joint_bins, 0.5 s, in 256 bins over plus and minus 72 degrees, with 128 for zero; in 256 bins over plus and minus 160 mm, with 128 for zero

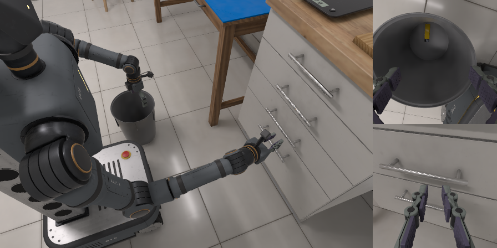R joints 14 1 86 30 -33 -31, 705 -160 497, 91 26 -31, 28 -96 0, 24. L joints -36 60 115 48 -69 40, 283 377 320, 0 0 -100, 29 -96 0, 106. Torso joints 300. Camera 240 -480 1235, 20 55 -81, 94 -34 0

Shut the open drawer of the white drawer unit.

108 130 151 126 126 132 238 128 128 128 128 128 128 255 128
